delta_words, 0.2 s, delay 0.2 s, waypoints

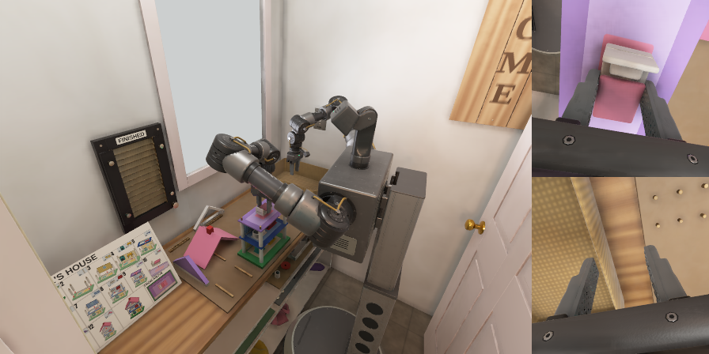R 159 683 1321, 0 100 0, -58 0 -81, 48. L -15 678 949, 0 100 0, -81 0 59, 42. Base. Camera 924, -1 48 88, 100 1 0

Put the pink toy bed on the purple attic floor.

R right 0 tipnear 1 tipright 1 L left 1 down 10 away 2 close 6 B500500500
